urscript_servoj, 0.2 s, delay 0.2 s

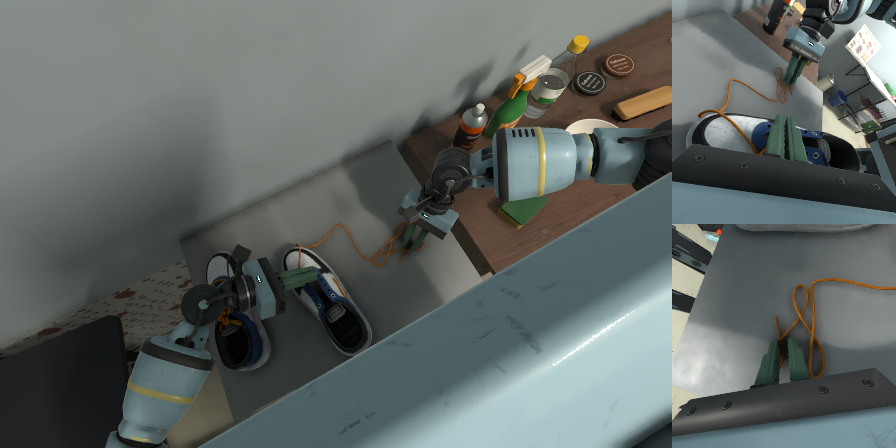R joints 98 61 -100 105 -71 58 -75, 418 -234 16, -16 50 -85, 95 30 0, 13. L joints 87 32 -78 87 -54 54 -47, 480 -8 103, -23 -85 -47, -92 3 39, 3. Torso joints 440. Base. Camera 307 -37 744, 33 -11 -94, -59 -80 -11
servoj([1.7126, 1.0602, -1.7405, 1.8282, -1.2315, 1.0121, -1.3166]) # right
rq_move(225) # right
servoj([1.5156, 0.5512, -1.3658, 1.5222, -0.9437, 0.9468, -0.8157]) # left
rq_move(249) # left
set_torso([0.440])
set_base([0.000, 0.000, 0.0000])

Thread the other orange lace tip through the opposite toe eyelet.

rq_move(241) # right
rq_move(248) # left
set_base([0.000, 0.000, 0.0001])
